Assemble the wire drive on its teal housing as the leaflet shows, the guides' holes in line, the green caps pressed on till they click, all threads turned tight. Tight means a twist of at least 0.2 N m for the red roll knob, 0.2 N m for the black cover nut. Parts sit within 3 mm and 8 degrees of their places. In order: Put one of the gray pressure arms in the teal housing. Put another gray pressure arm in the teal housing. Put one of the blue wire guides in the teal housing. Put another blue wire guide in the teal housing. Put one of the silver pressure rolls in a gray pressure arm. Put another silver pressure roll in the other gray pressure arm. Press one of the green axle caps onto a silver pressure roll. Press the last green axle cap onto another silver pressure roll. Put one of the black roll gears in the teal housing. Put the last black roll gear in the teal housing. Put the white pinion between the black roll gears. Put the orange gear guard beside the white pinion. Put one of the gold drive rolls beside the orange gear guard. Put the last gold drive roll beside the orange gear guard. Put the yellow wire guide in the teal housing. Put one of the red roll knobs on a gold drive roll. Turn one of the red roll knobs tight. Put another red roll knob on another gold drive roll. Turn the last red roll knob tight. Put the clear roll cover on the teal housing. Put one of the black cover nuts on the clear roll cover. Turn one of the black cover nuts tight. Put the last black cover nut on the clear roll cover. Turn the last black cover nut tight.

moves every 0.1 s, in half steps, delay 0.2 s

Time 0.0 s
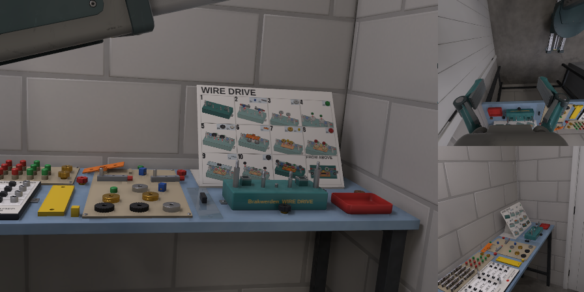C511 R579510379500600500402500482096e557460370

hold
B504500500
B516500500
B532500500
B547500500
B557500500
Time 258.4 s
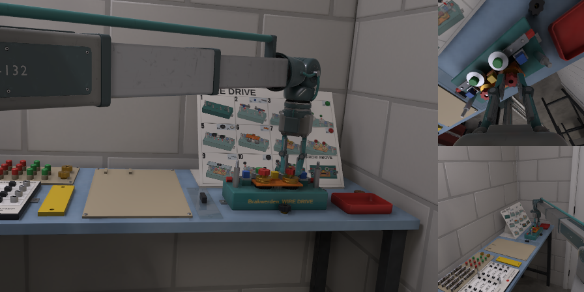C511 R549561513500600500590500456023e533505495

hold
R500500500500484500510
R500500500500464500506
R500500500500428500500
R500500500500396500500
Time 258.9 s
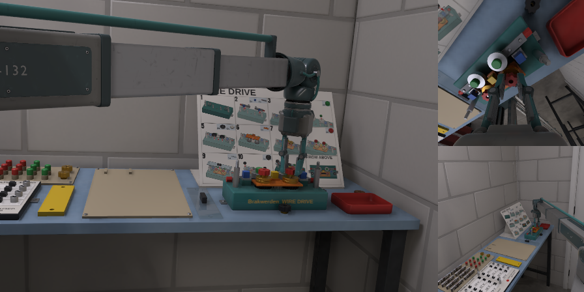C511 R549561513500600500589500454023e533505495

R500500500500374500500
R500500500500366500500
R500500500500364500500
R500500500500362500500
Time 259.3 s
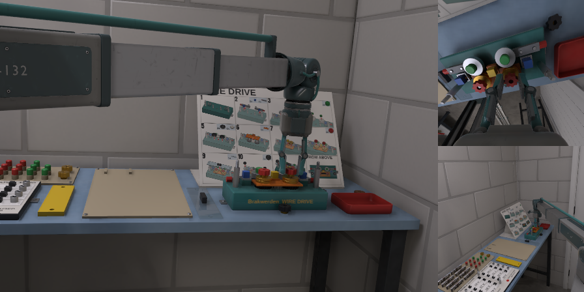C511 R549561513500600500600500505029e533505495

R500500500500362500500
R500500500500362500500
R500500500500364500500
R500500500500364500500
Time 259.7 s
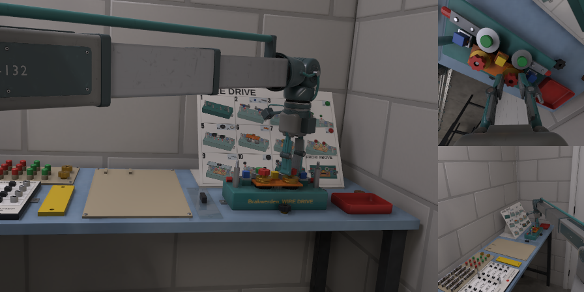C511 R549561513500600500565500576029e532505495

R500500500500364500500
R500500500500362500500
R500500500500362500500
R500500500500362500500
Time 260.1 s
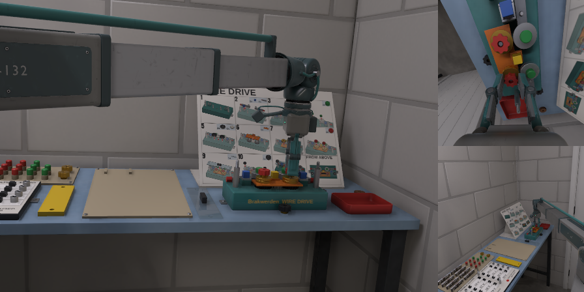C511 R549561513500600500491500600029e532505495

R500500500500364500500
R500500500500364500500
R500500500500364500500
R500500500500362500500
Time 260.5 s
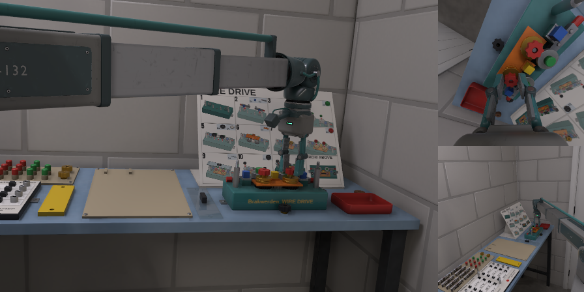C511 R549561513500600500416500554029e533505495

R500500500500362500500
R500500500500362500500
R500500500500364500500
R500500500500364500500
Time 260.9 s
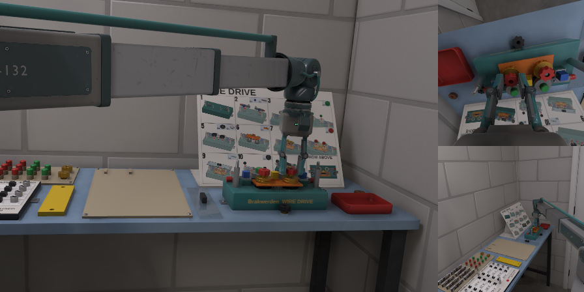C511 R549561513500600500401500486029e533505495

R500500500500364500500
R500500500500362500500
R500500500500362500500
R500500500500362500500
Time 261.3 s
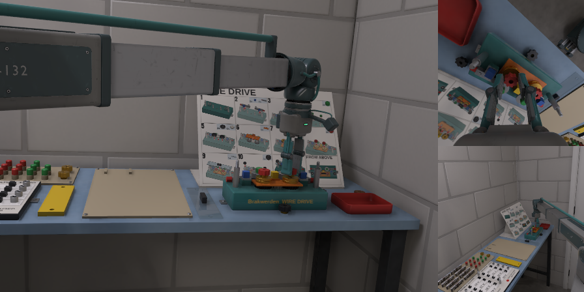C511 R549561513500600500441500419029e533505495

R500500500500362500500
R500500500500370500500
R500500500502408499500
hold
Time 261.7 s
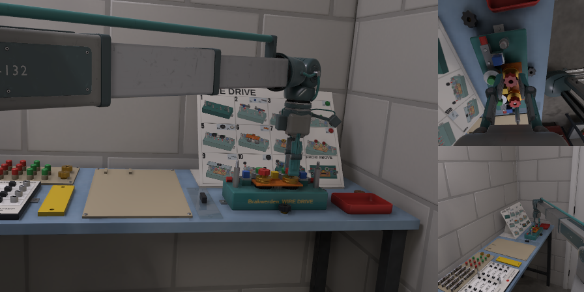C511 R549561513500600500518500402029e533505495

R500500500500484500500
hold
hold
hold
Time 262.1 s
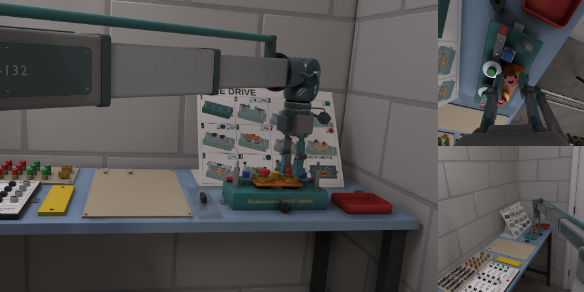C511 R549561513500600500556500417029e532505495

R498500501500516500471
R500500500500538500500
R500500500500574500500
R500500500500604500500
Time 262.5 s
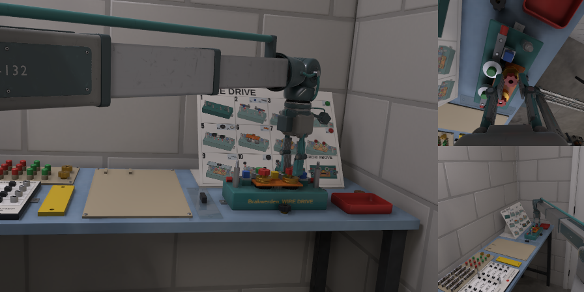C511 R549561513500600500555500416029e533505495

R500500500500626500500
R500500500500634500500
R500500500500638500500
R500500500500638500500
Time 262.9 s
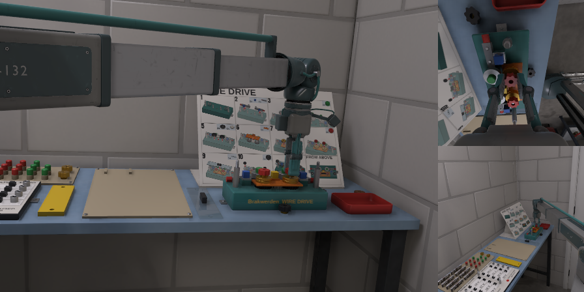C511 R549561513500600500505500400024e533505495

R500500500500638500500
R500500500500638500500
R500500500500638500500
R500500500500636500500
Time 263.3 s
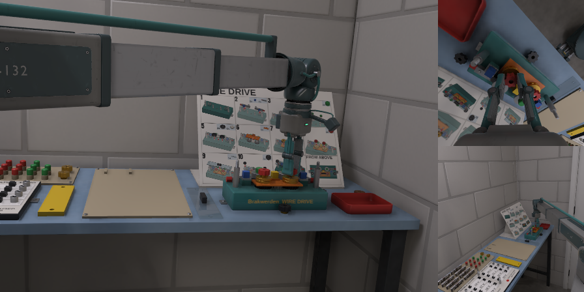C511 R549561513500600500431500427024e533505495

R500500500500636500500
R500500500500636500500
R500500500500638500500
R500500500498638501500
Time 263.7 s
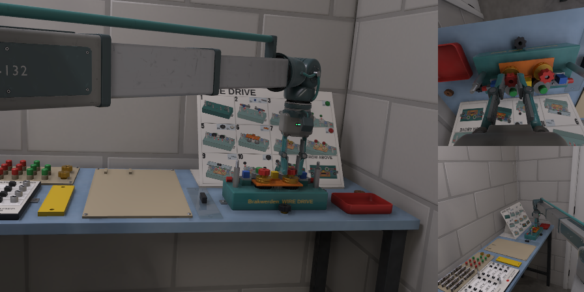C511 R549561513500600500400500499024e533505495

R500500500498638501500
R500500500498638501500
R500500500500638500500
R500500500499638498500
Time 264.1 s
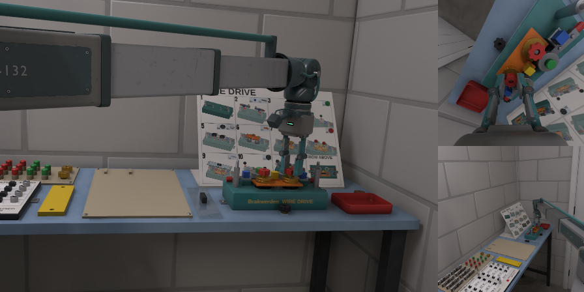C511 R549561513500600500430500572024e533505495

R500500500499636498500
R500500500500636500500
R500500500500636500500
R500500500500638500500
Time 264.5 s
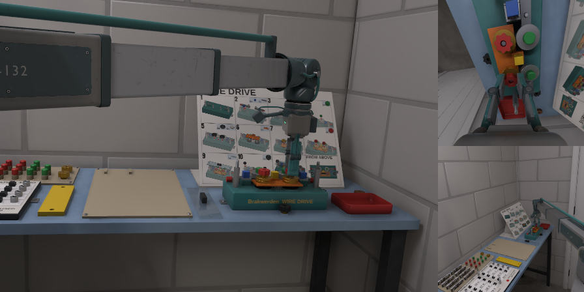C511 R549561513500600500504500600024e533505495

R500500500500638500500
R500500500500638500500
R500500500500638500500
R500500500500638500500
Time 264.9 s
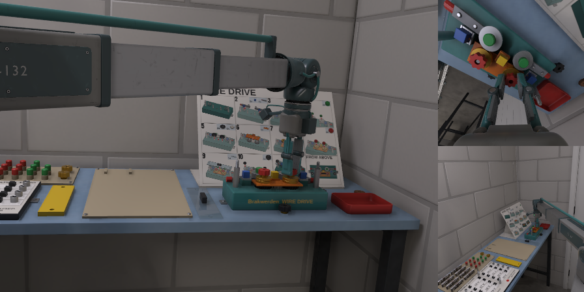C511 R549561513500600500575500566024e532505495

R500500500500638500500
R500500500500630500500
R500500500500592500500
R500500500500548500500
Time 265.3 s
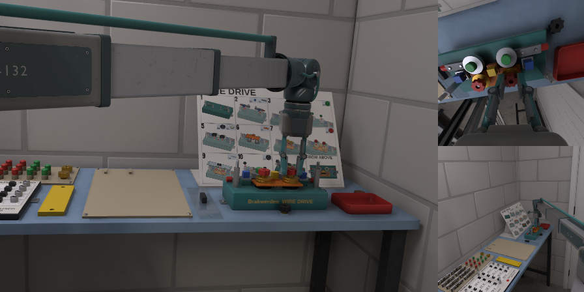C511 R549562513500600500600500491024e532505495

hold
hold
hold
R500500500500486500510
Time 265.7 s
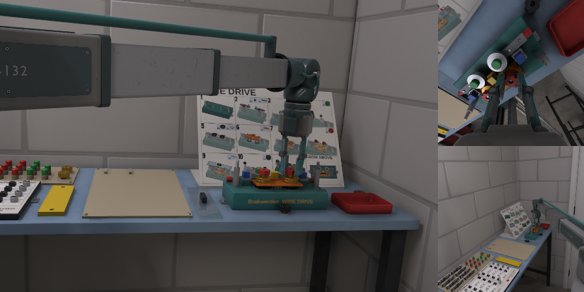C511 R549562513500600500588500453024e532505495

R500500500500464500506
R500500500500428500500
R500500500500396500500
R500500500500374500500
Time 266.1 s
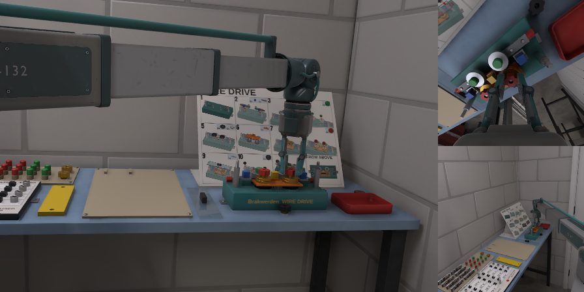C511 R549562513500600500593500463027e532505495

R500500500500364500500
R500500500500362500500
R500500500500362500500
R500500500500364500500
